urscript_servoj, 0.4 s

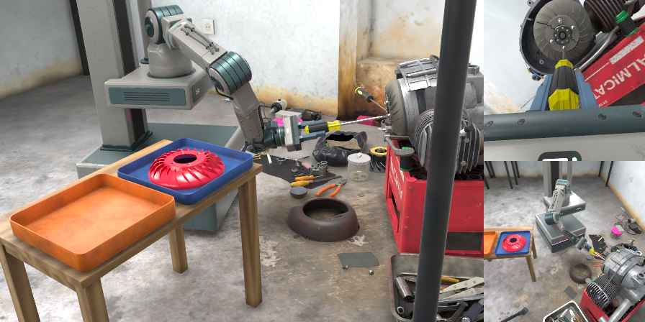R joints 43 99 27 110 -54 -97 -2, 567 -9 334, 97 13 18, 21 -77 -61, 31. Torso joints 125. Base. Camera 746 -1589 952, -25 87 -42, 97 25 -6
servoj([0.7548, 1.7333, 0.4687, 1.9210, -0.9453, -1.6868, -0.0282])
rq_move(184)
set_torso([0.125])
set_base([0.000, 0.000, 0.0000])

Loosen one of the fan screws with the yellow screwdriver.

servoj([0.6487, 1.6756, 0.3905, 1.9234, -0.8504, -1.7769, -0.8581])
rq_move(206)
set_base([0.000, 0.000, -0.0003])
